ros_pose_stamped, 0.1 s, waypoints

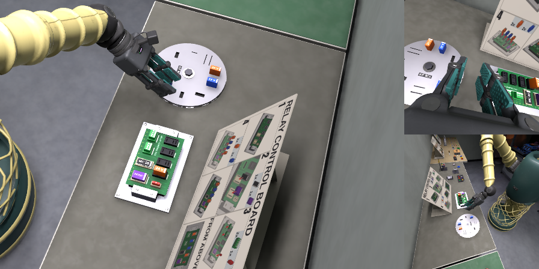R 761 -27 112, 71 -19 -68, -25 -97 0, 30. Camera 765 -837 1296, 6 49 -87, 100 2 8
pose: {position: {x: 0.7607, y: -0.0269, z: 0.1119}, orientation: {x: 0.909, y: -0.115, z: 0.397, w: 0.052}}
gripper: {position: 0.0299}

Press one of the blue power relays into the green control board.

pose: {position: {x: 0.7620, y: 0.0154, z: 0.0935}, orientation: {x: 0.903, y: -0.112, z: 0.412, w: 0.053}}
